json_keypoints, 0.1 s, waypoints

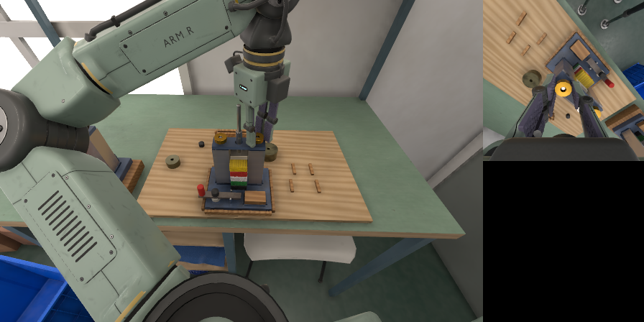R 540 -156 181, 1 0 -100, -43 90 -1, 26. Base. Head -17 47. Camera 232 -24 454, 65 -20 -73, -30 -95 0
{"arm": {"points": [539.5, -155.7, 300.6, 550.1, -177.0, 180.7, 530.5, -135.4, 180.4]}, "base": [0.0, 0.0, 0.000], "head": [-0.303, 0.816]}

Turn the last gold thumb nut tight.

{"arm": {"points": [538.8, -156.1, 300.7, 545.6, -182.1, 180.8, 534.0, -130.2, 180.6]}, "base": [0.0, 0.3, 0.000], "head": [-0.300, 0.816]}
